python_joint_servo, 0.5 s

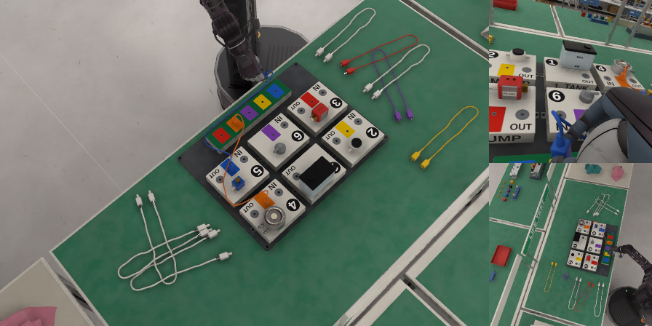R joints -47 15 89 107 69 -70 14, 57 -571 146, 40 14 -91, 34 -94 0, 5, tips 13 26 104, 13 50 105, 5 38 52, -9 36 47, -18 35 43. Torso joints 736. Base. Camera 184 -1517 1486, -10 43 -90, 99 12 -5
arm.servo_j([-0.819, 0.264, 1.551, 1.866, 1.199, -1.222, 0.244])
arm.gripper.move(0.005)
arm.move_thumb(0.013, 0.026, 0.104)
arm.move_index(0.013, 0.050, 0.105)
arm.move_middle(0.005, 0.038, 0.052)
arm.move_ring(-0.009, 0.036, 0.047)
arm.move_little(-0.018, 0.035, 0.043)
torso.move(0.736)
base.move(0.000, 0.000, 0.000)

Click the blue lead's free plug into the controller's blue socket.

arm.servo_j([-0.634, 0.177, 1.487, 1.648, 1.405, -1.121, 0.017])
arm.gripper.move(0.000)
arm.move_thumb(0.014, 0.038, 0.100)
arm.move_index(0.015, 0.037, 0.100)
arm.move_ring(-0.009, 0.035, 0.047)
